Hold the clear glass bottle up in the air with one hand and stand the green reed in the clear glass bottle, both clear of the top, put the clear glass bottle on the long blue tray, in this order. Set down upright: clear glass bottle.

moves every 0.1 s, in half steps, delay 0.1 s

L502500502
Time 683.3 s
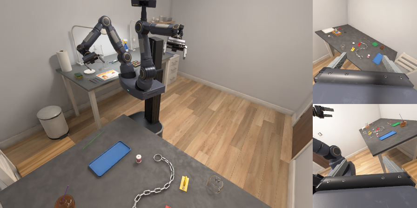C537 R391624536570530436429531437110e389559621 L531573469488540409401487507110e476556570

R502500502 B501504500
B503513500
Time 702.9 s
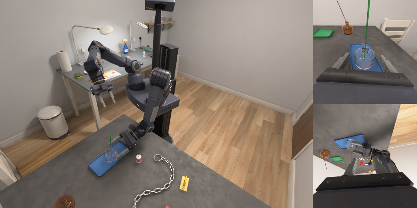C537 R442635423542580457572499570050e399587524 L453681381424535445442500581092e511585419

L565440548
L557444545
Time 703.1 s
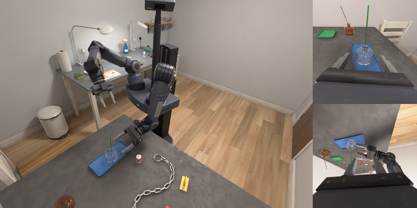C537 R442635423542580457572499570050e399587524 L460675386424535445442500581092e516580423

L541458533
L523478519
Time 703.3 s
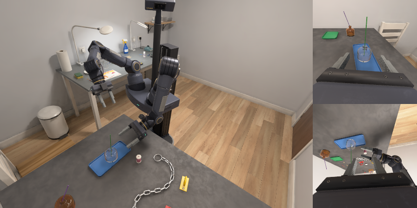C537 R442634423542580457572499570050e399587524 L466670390424534445442500581092e521573428

L509490509
hold
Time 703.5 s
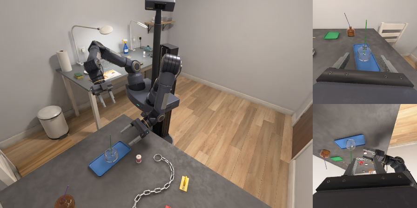C537 R442635423542580457572499570050e399587524 L467668392424535445442500581092e523571431

hold
hold
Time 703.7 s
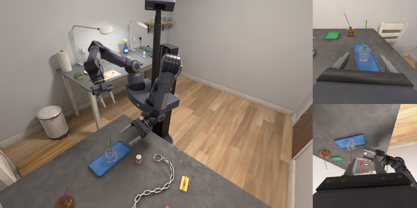C537 R442635423542580457572499570050e399587524 L467668392424534445442500581092e523571431

hold
hold
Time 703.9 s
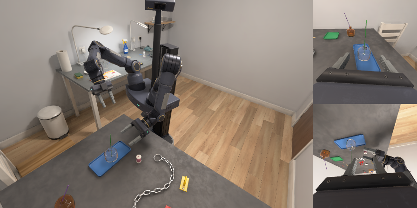C537 R442635423542580457572499570050e399587524 L467668392424534445442500581092e523571431

hold
hold
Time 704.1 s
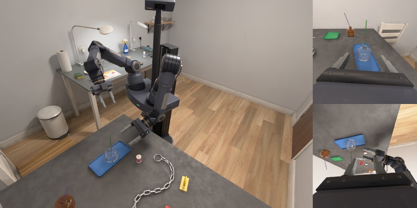C537 R442635423542580457572499570050e399587524 L467668392424534445442500581092e523571431

hold
hold
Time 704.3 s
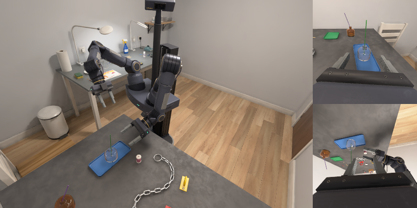C537 R442635423542580457572499570050e399587524 L467668392424534445442500581092e523571431

done
